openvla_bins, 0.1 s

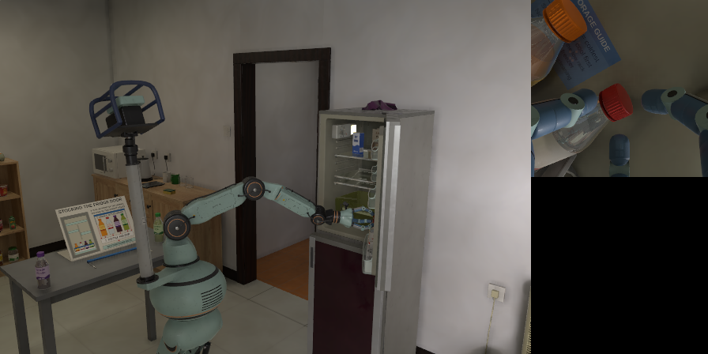R 501 204 2111, 100 9 -3, 0 -28 -96, 41, tips 0 -29 146, 24 14 146, -25 14 146. Base. Camera 1761, 0 -98 -21

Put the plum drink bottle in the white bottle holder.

116 125 128 128 128 128 74 128 128 128 128 128 128 128 128 128 128 128 128
